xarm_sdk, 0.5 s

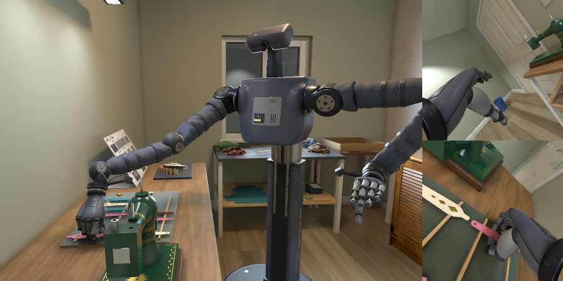R 697 -311 11, -1 -1 -100, 77 64 -1, 8, tips 18 29 106, 18 60 108, 7 44 71, -10 40 63, -21 40 57. L 337 379 153, 72 0 -70, -70 0 -72, 96, tips 15 12 123, 21 -106 124, 4 -106 125, -13 -107 122, -28 -104 102. Base. Camera 1126 480 459, -79 -60 -16, -60 80 -1
right.set_servo_cartesian([696.7, -310.7, 11.1, -179.2, -0.1, 129.9])
right.set_gripper_position(70)
right.move_thumb(17.8, 29.1, 106.2)
right.move_index(18.2, 60.5, 107.9)
right.move_middle(6.6, 43.7, 71.1)
right.move_ring(-9.6, 40.5, 63.3)
right.move_little(-20.9, 39.8, 57.3)
left.set_servo_cartesian([337.2, 378.9, 152.7, -134.1, -0.3, -89.9])
left.set_gripper_position(850)
left.move_thumb(15.1, 12.0, 123.1)
left.move_index(21.1, -105.7, 124.2)
left.move_middle(4.0, -106.2, 125.3)
left.move_ring(-12.5, -106.9, 121.6)
left.move_little(-28.1, -104.4, 102.2)
base.move(0.0, 0.0, 0.0)

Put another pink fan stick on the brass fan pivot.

right.set_servo_cartesian([694.8, -311.3, 39.1, -179.2, -0.2, 129.9])
right.set_gripper_position(58)
right.move_thumb(18.3, 30.1, 106.0)
right.move_index(18.4, 58.7, 107.2)
right.move_middle(6.6, 43.7, 70.3)
right.move_ring(-9.6, 40.4, 63.5)
right.move_little(-20.9, 39.7, 56.4)
base.move(0.0, -0.1, 0.0)
